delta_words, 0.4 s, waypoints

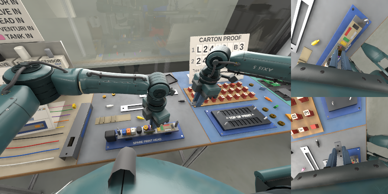R 231 376 345, 0 100 0, 15 0 -99, 17. L 34 418 258, -1 100 1, 49 1 -87, 11. Base. Head -8 45. Camera 1302, 0 71 71, 100 0 0

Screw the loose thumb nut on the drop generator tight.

R down 1 away 1 tipaway 0 close 17 L left 1 down 6 tipnear 1 cw 54 B500500500
